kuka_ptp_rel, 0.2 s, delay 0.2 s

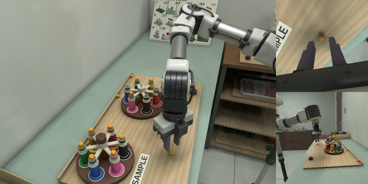R joints 11 104 -94 118 -79 80 -42, 527 318 61, 0 0 -100, -54 -84 0, 29. Torso joints 523. Base. Camera 406 742 576, 39 -71 -58, -89 -45 -5

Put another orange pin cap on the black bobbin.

PTP_REL {A1 -0.06, A2 -0.04, A3 -0.08, A4 0.04, A5 -0.08, A6 -0.06, A7 0.09}
